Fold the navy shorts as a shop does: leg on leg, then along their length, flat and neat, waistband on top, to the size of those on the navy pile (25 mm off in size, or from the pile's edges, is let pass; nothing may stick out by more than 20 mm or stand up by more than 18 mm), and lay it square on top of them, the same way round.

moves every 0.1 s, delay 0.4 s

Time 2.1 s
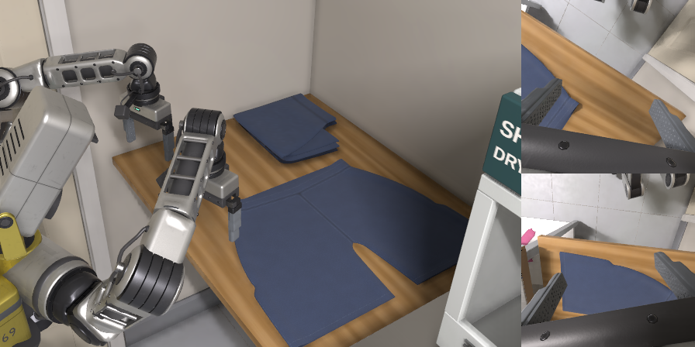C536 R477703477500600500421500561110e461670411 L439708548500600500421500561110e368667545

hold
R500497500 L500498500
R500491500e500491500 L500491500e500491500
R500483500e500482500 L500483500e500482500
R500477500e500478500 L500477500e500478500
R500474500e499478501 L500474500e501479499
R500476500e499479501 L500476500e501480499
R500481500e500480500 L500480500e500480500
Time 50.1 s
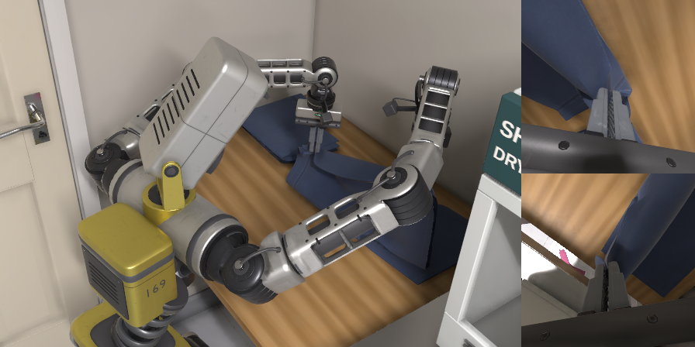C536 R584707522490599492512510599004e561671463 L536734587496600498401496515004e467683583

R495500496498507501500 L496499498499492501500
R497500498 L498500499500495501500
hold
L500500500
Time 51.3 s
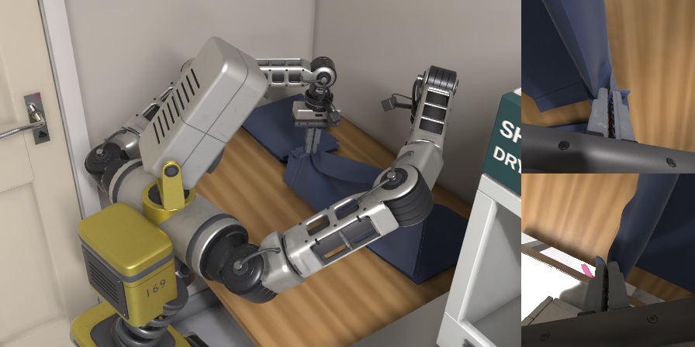C536 R578705519483598488535517592004e561670461 L534733585492600495401492486004e466682584

hold
hold
hold
hold
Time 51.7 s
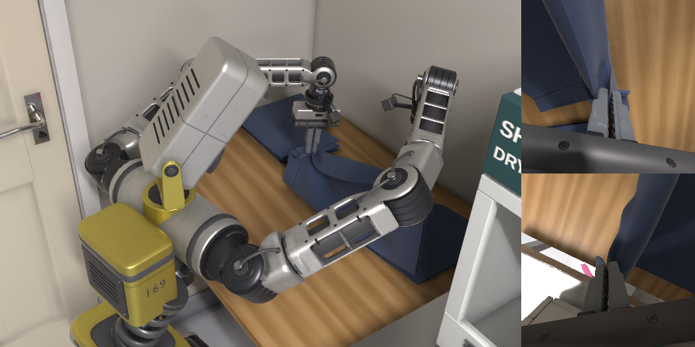C536 R578706519483598488535517592004e561670461 L534733585492600495401492486004e466682584

R499503499499502500500 L501501500500498499500
R499506499499503500500 L502503501501496499500
R500508500500504500500 L502504501501495499500e500497499
R500509500500504500500 L502504501501494499500
R501510500500505499500 L503504502501493499500
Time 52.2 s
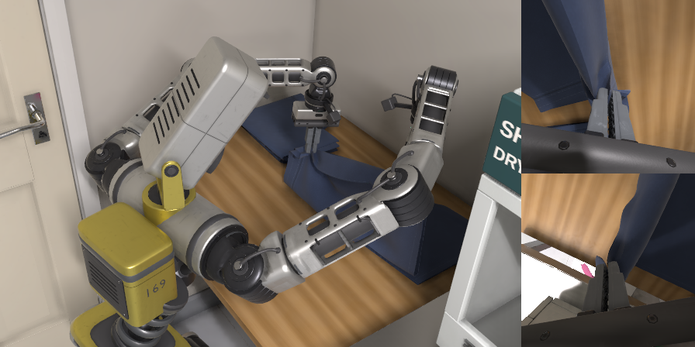C536 R578706519483598488535517592004e561670461 L534733585492600495401492486004e466682584

R503511501501507497500 L504505503501492499500
R505512503501509496500 L505506503501491499500
R508512505501510495500 L505507503502491498500
R511513508502510495500 L506507504502490498500
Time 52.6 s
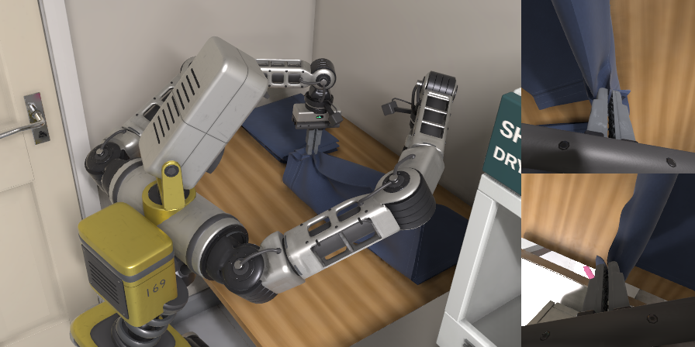C536 R578709519482598488540518590004e562671460 L535735585494600496402493479004e466681584

R514513509502510495500 L506507505502489499500
R516514509502510495500 L507507505502490499500
R516514510502511494500 L508508505501490498500
R515513510502511495500 L507508505501489498500
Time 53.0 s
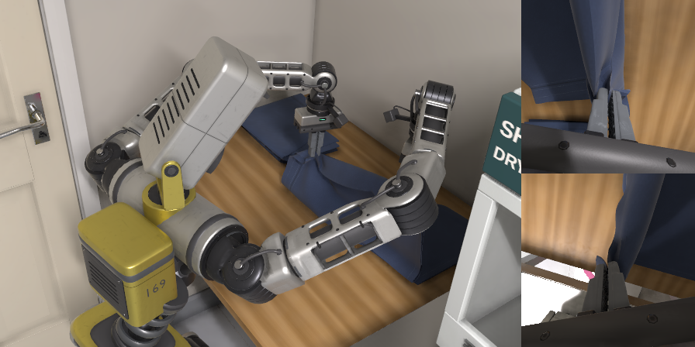C536 R580714520486599492552514584004e563673458 L537737586497600497406496467004e466682584

R514513510502510495500e499501506 L507508505502490498500
R513514509502509496500 L507507505502492498500
R512514508502508496500 L507507505501493498500
R513514508502507497500 L507507505501493497500
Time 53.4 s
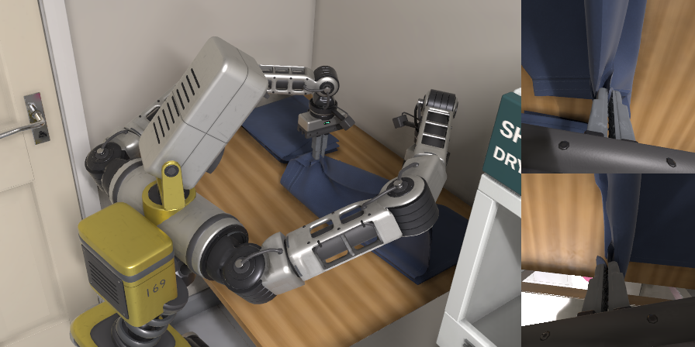C536 R587720524493600496565507575004e564675460 L540741588499600499412499452004e468684583

R513513508502507497500 L507507505502493497500
R512513508502507497500 L506506505502494498500
R511513507502507497500 L506506504501494498500
R511512507502507497500 L506506504501494498500
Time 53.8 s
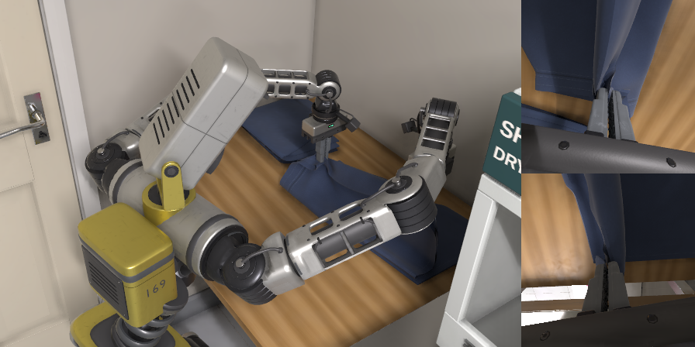C536 R593727528499600500575501566004e564676462 L543744590502600501419502441004e470687582

R510511506502506498500 L506506504501495498500
R510510506502505498500 L506505504501495498500
R509510506501505498500 L505504504501495498500
R508509505501505498500 L504504503501496498500
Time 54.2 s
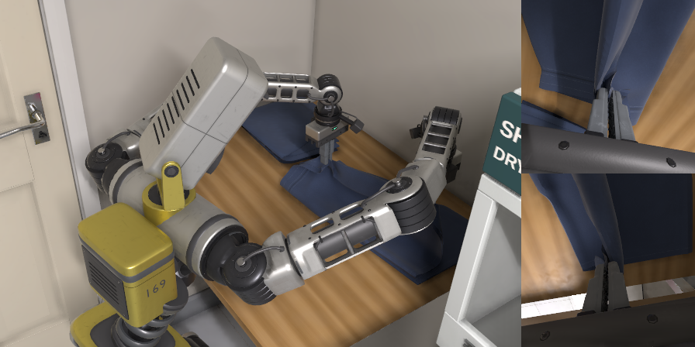C536 R598733532503600502582496557004e565679465 L546747592505600503426506433004e471688581

R506506504501504498500 L504503503501497499500
R504503502
L500501501500499500500
R500500500 L500501500
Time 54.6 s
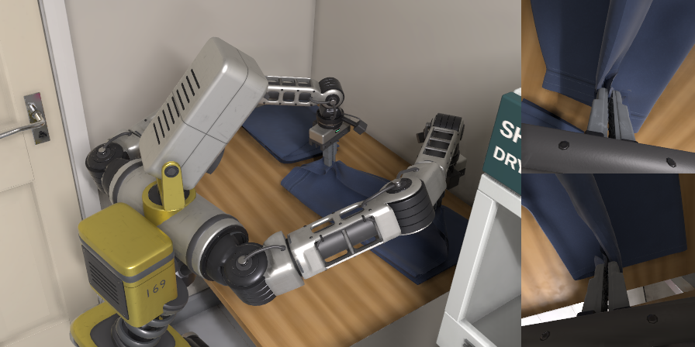C536 R603738534506600504586492550004e565682468 L548749594508600505431509428004e473690581

L500500500
hold
hold
hold
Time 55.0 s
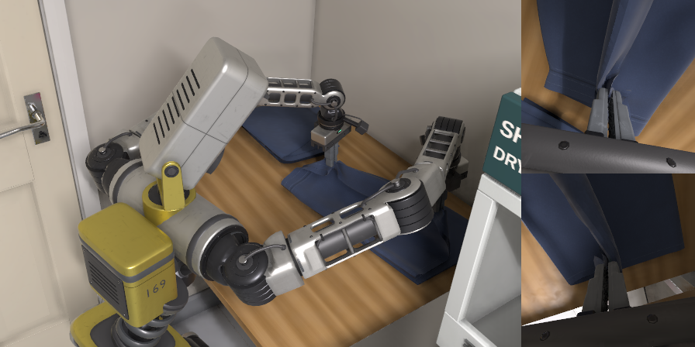C536 R605739535508600505588490547004e565683469 L549750595509599506433510426004e473691580

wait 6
R503503502501500498500 L502501501501501499500
R507507504502499497500 L503503503502502498500
R510509506502498496500 L504505504503503498500
R511510507502497495500 L505506504503504498500
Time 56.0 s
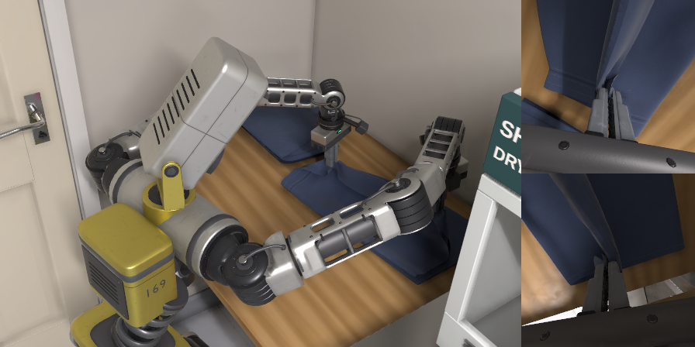C536 R604739535508600505588490547004e565683469 L549750595509599506433510426004e474691580

R512512508502496494500 L506506504503505498500
R514512508502496494500 L507506505503505498500
R515513508503496494500 L507507506503505497500
R515514509503496493500 L507507506504506497500
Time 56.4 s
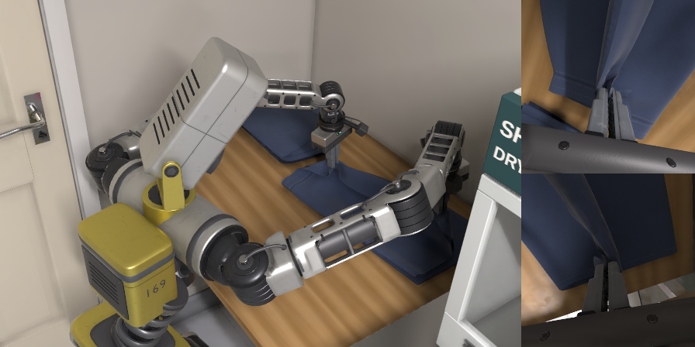C536 R608742537513599508586485549004e566684470 L551752596511599508431514429004e473692580

R515513509503496493500 L507507506504506497500
R515514509503496493500 L508507506504506497500
R516514509503496493500 L507507506504505497500
R515514509503496493500 L507507506504505497500
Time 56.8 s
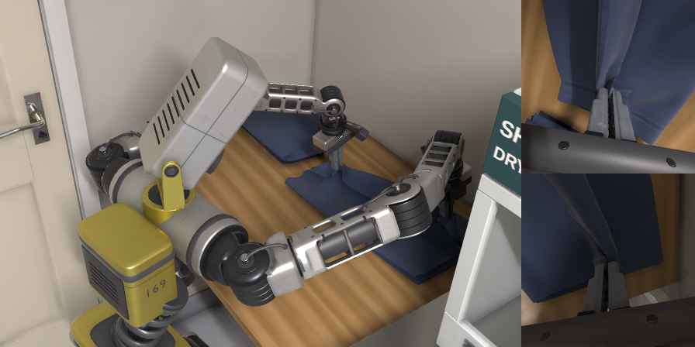C536 R614748541521597512581476554004e566688472 L554755598516598511426519436004e474694580

R515513509503496493500 L507508506503506497500
R514512509502496494500 L507507505503506497500
R513511508502496494500 L506506505503505498500
R512510507502497495500 L505505505503504498500
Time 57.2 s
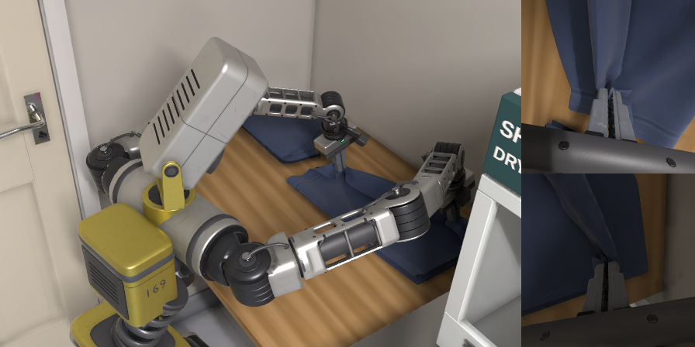C536 R620754545530594518574466557004e567692474 L557758600521596515421526444004e475696580

R510509505502497495500 L505505504503503498500
R508508504502498496500 L504504504503503498500
R506504502501499498500
hold
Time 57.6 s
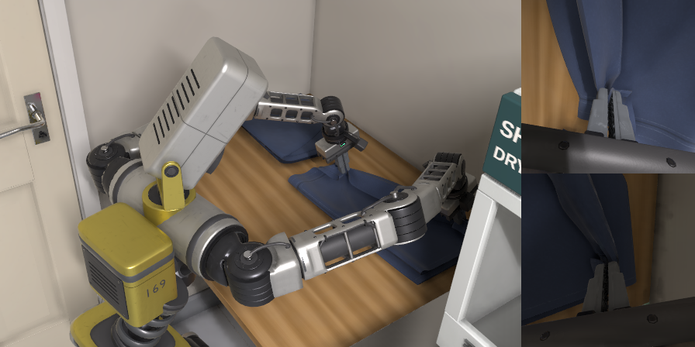C536 R626760549536590523567458561004e567697477 L560761603526595517418531452004e475698580

R500500500
hold
hold
R495493496499500501500 L497496498499500501500
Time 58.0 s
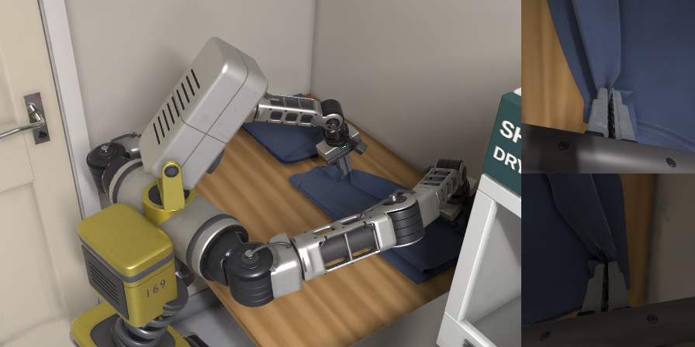C536 R629762551539588526564454562004e566700479 L562763604529594519417534456004e476700580

R489487492497499503500 L493493496498501503500
R485482490497499504500e501481490 L491490494498501503500
R483480490496499505500 L490490493498501504500
R481478488495499506500 L489489493498501504500
R479477487495498507500 L488488492498501505500
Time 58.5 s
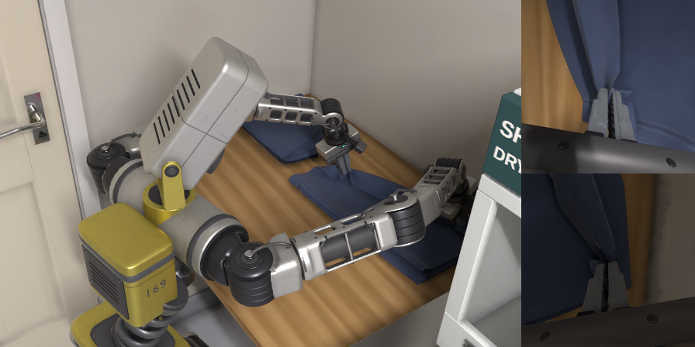C536 R628762550538589525564455562004e567699478 L561762603528594518417534456004e475699580

R478476486495498507500 L487487492497501505500
R477475485495498507500 L488486491497502505500
R476474485494498507500 L487487491497502506500
R475473485494498508500 L486486491497501506500
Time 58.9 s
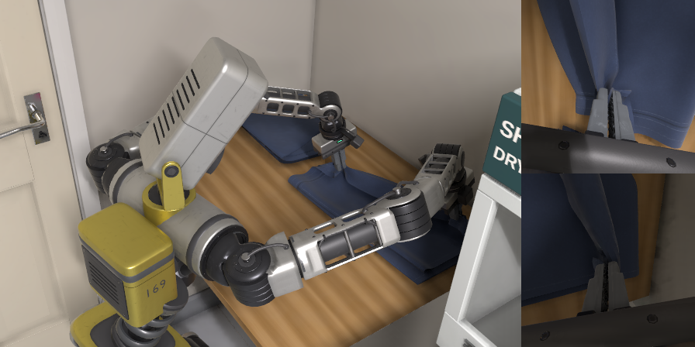C536 R621753545532593520566463566004e567691473 L557758601523596515415528456004e473695582

R474473485494498508500 L486486491496501506500
R475473484494498508500 L486486490496502506500e497489499
R476473484494498509500 L486486490497502505500
R475474484494498509500 L486487491497502505500
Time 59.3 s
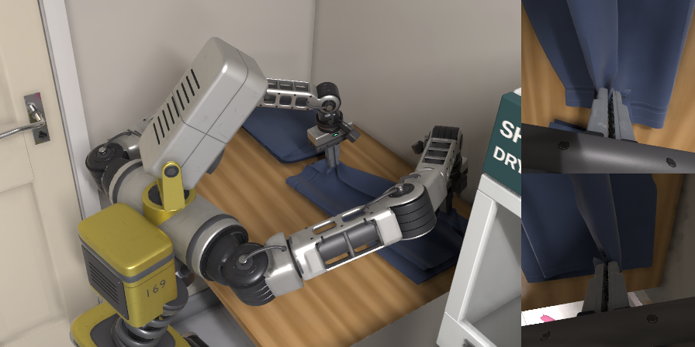C536 R610740538520597513567477570004e566684467 L550751596515598510412518457004e471691583

R475475485494498509500 L487488492497502505500
R476476485494498509500 L487488491497502505500
R478477485494498508500 L488488491497502504500
R479477486495499507500e495489497 L488489491498501504500
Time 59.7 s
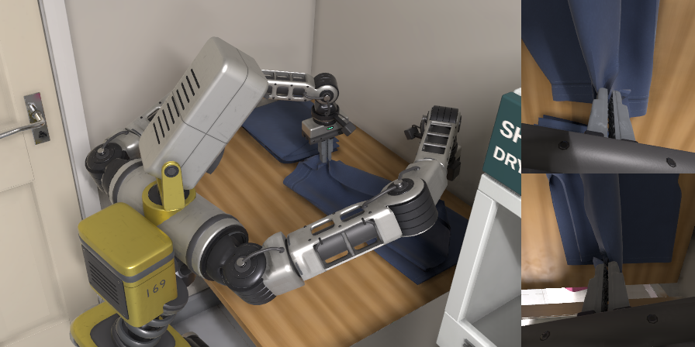C536 R599729531507600505567491574004e565678463 L544745592507600505410509458004e469686583

R480479487495499507500e495489498 L489489492498501504500
R481481488495498507500e496492499 L490490493497502504500
R483483489496498507500e497494499 L490492494497502504500
R485484490496499506500 L491492494498501503500
